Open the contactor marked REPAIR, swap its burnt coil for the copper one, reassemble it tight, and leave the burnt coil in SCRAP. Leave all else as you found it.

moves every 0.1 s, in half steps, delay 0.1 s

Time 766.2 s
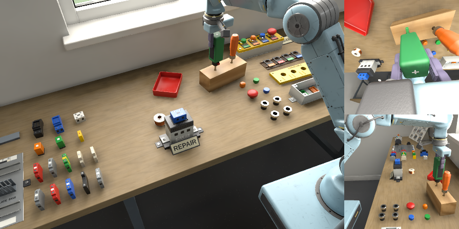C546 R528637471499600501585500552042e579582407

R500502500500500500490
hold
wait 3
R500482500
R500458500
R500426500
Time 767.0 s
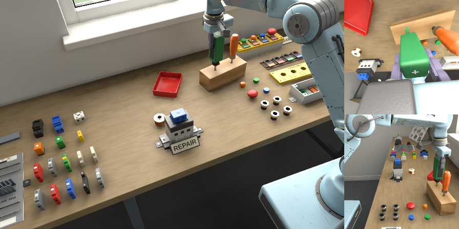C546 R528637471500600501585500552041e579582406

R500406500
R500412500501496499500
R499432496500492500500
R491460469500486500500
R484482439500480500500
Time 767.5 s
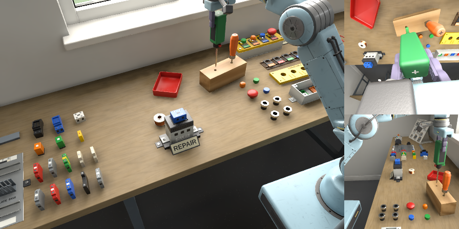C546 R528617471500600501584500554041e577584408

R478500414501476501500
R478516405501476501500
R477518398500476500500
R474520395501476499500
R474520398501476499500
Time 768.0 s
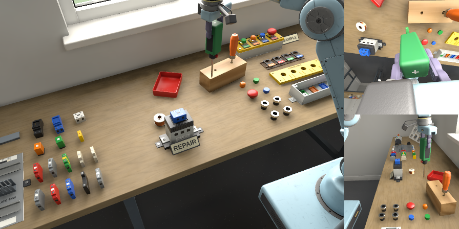C546 R523616449499600501570501571041e582571392

R477520401500476500500
R475520400500474500500
R475520397500476500500
R475520400500476500500
R477518404501476501500
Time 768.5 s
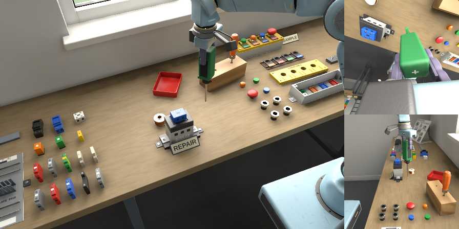C546 R516622421499600501552500585041e586564378

R483514424501482501500
R488508449500488500500
R494504477
hold
R500498500
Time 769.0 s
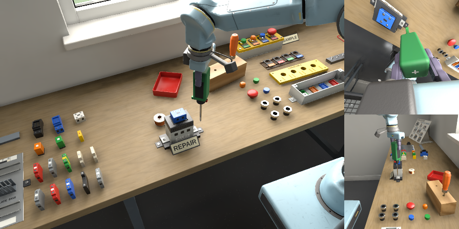C546 R511626403498600501539500592041e587562372

hold
R496500499
R480510492
R466522486
R473528490
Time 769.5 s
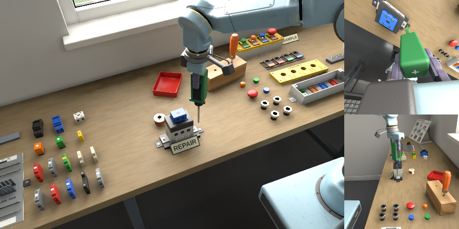C546 R508628402498600501539500592041e585562372

R490524499
R500516500
R500512500
R500510500
R500510500
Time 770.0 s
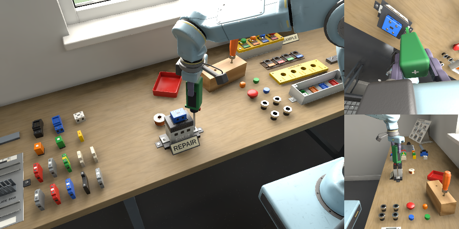C546 R506633401498600501539500592041e582564373

R500510500500500500500
hold
hold
hold
hold
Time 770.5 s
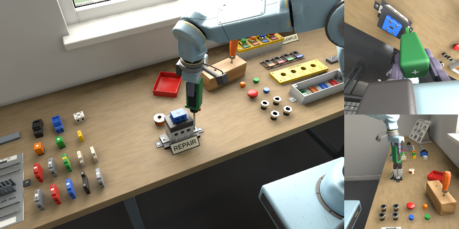C546 R506633401497600501539500592041e582564373

hold
R500508503
hold
hold
hold
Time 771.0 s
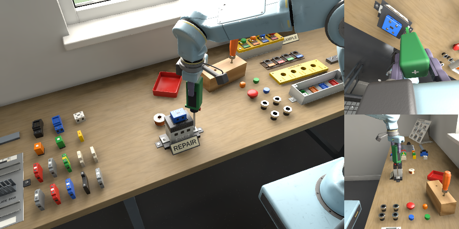C546 R506633401497600501539500592041e582564373

hold
hold
hold
hold
hold
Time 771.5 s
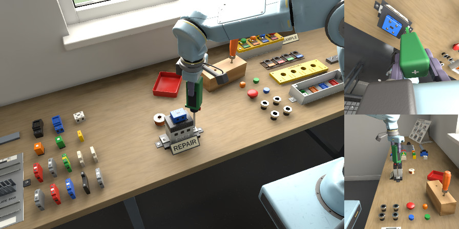C546 R506633401497600501539500592041e582564373

R500508500
hold
hold
hold
R500510503
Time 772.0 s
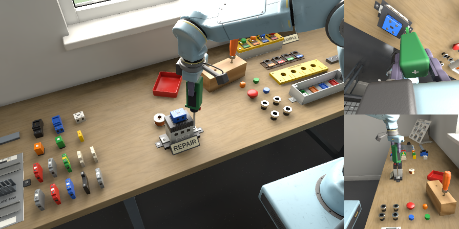C546 R506633401497600502539500592041e582564373

hold
hold
R499510501
hold
R500510500
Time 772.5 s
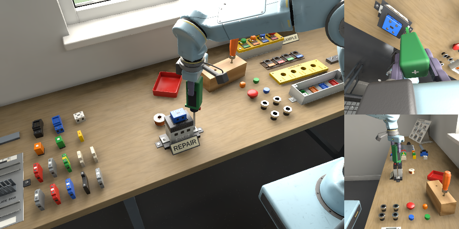C546 R506632401497600501539500592041e582564373

R501510501
hold
hold
hold
hold
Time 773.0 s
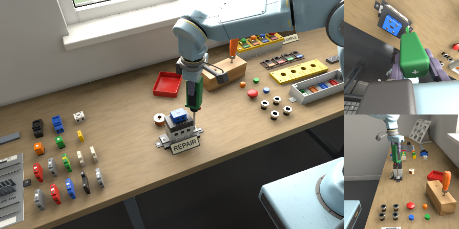C546 R506632401497600501539500592041e582564373

R500510500
hold
hold
R500508503
hold
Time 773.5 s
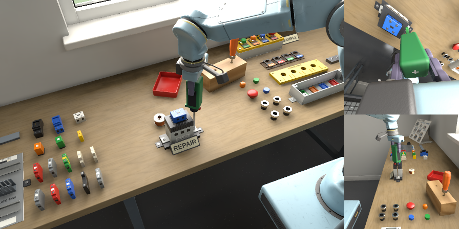C546 R506632401497600502539500592041e582564373

hold
hold
hold
hold
hold
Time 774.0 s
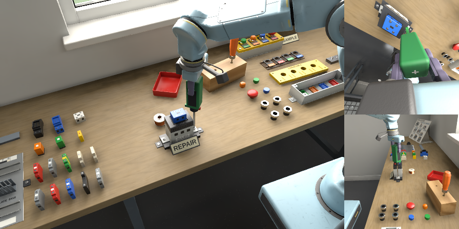C546 R506632401497600501539500592041e582564373

hold
hold
R500504500
R500496500
R501482499
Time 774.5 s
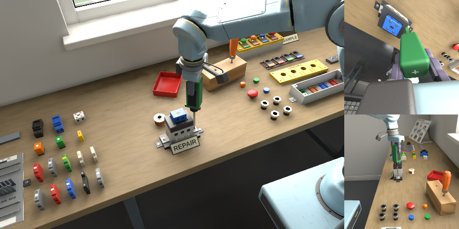C546 R506632401497600501539500592041e582564373

R507468490
R524466462
R532474433
R507486422
R466496427
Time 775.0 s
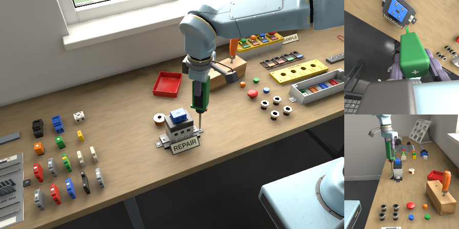C546 R511626391497600501539500592041e588561368

R432506441
R416510457
R406512469
R408512485
R429512526
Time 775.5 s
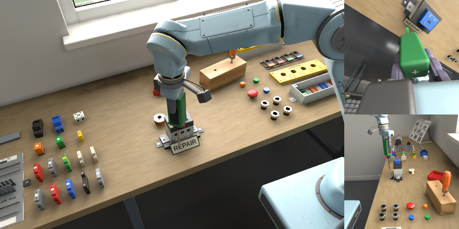C546 R490628378498600501539500592041e574566367

R451510561
R472506565
R486502548
R496500524
R500498508
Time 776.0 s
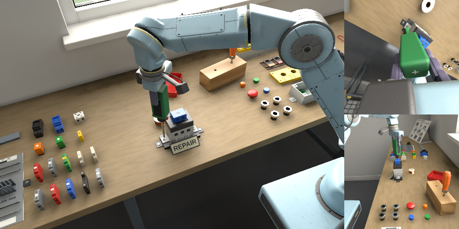C546 R480630390497600501539500592041e562576374

hold
hold
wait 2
R500504500
R499512499
R499520499
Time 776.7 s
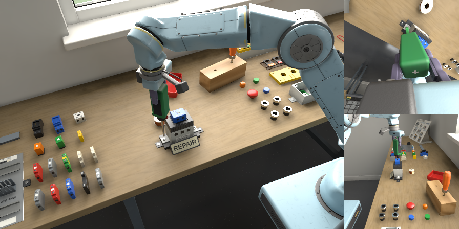C546 R480630391497600501539500592041e562576374

R499524499
R500520500
R500518500
R499516501
R499512501
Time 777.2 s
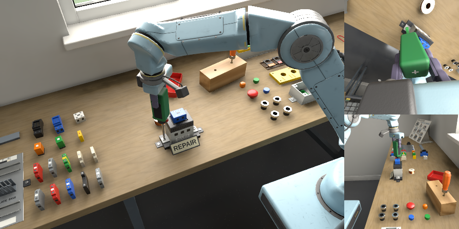C546 R480633390497600502540500592041e561576374

hold
R499510501
hold
hold
hold
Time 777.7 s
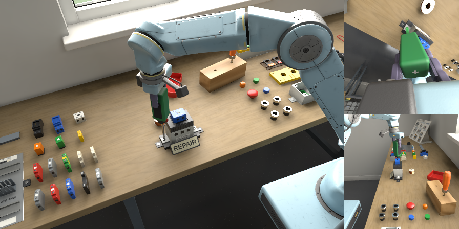C546 R480633390497600501539500592041e561576374

hold
hold
R500510500
hold
hold
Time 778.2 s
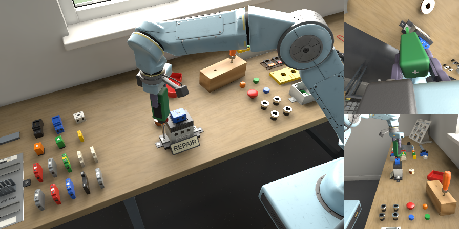C546 R480633390497600501539500592041e561576374

R499510501
hold
hold
hold
R500510500
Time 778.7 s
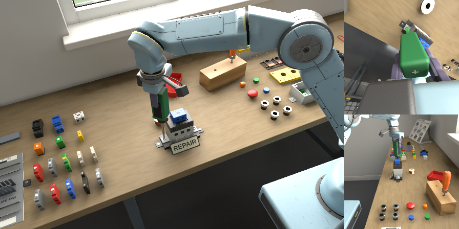C546 R480633390497600501539500592041e561576374

hold
hold
R499510501
hold
hold
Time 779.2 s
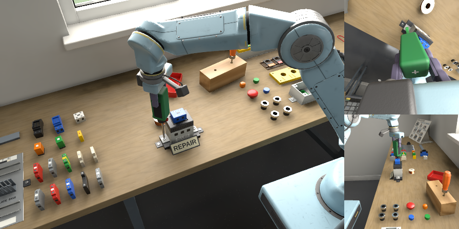C546 R480632390497600502539500592041e562576374

hold
hold
R500510500
hold
hold
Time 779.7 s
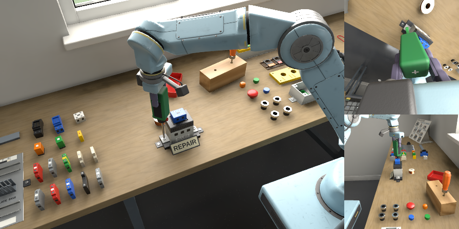C546 R480632390497600501539500592041e562576374

R499510501
hold
hold
hold
hold
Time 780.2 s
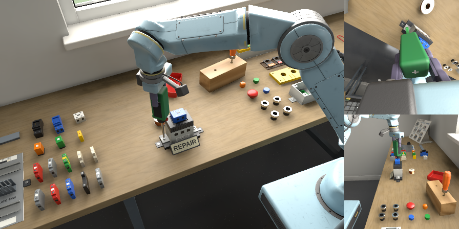C546 R480632390497600502539500592041e562576374

hold
hold
hold
hold
hold
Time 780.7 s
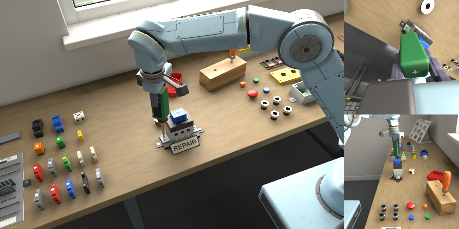C546 R480632390497600501539500592041e562576374

hold
hold
hold
hold
hold
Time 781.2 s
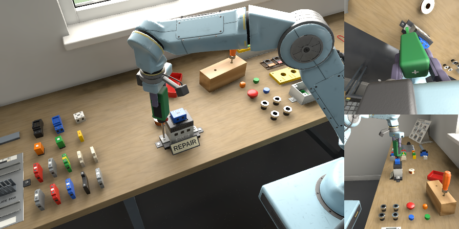C546 R480632390497600501539500592041e562576374

hold
R500504500
R499496501
R497478503
R496458513500496500500
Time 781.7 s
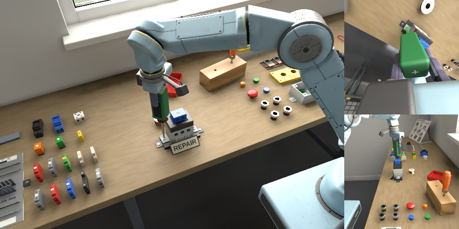C546 R480632391497600501539500592041e561576374

R485450544500484500500
R481456576500472500500
R508468592500468500500
R543476590501470501500
R567484583501472501500
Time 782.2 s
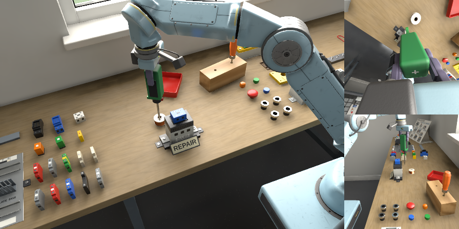C546 R478622405498600500523500597041e557582381

R575492580500470500500
R581492577501472499500
R580492576501472499500
R578492575500472500500
R580492576500472500500
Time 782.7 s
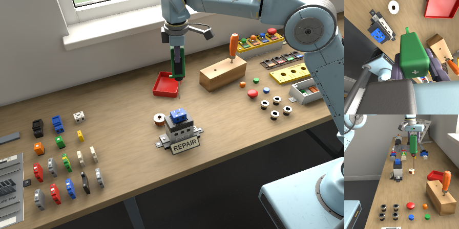C546 R499619427498600500495500600041e572575389

R580492576501472501500
R578492577501470501500
R577494582500470500500
R573494583501472499500
R568496584501472499500
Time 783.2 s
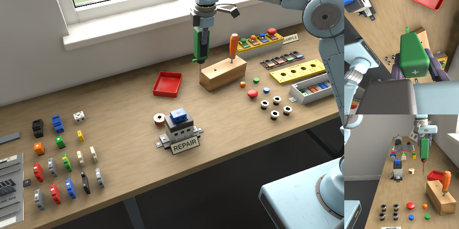C546 R520618448497600499468500595041e584573397

R566498584500472500500
R551500568500478500500
R533498546501484501500
R516496521
R506498508
